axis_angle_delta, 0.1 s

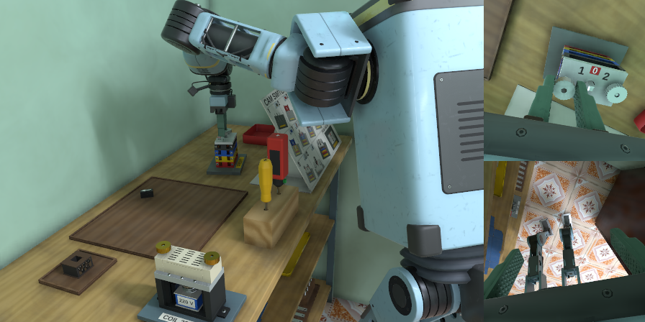R 330 -157 301, 0 0 -100, 0 -100 0, 110. L 527 393 136, -2 1 -100, 95 -31 -2, 26. Base. Camera -723 545 572, 91 -15 -39, -18 -98 -4

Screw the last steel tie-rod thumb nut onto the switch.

right position: 0.0 0.0 0.0
left position: -0.1 -0.1 -0.3; gripper: 2.3
base: 0.0 0.0 0.0
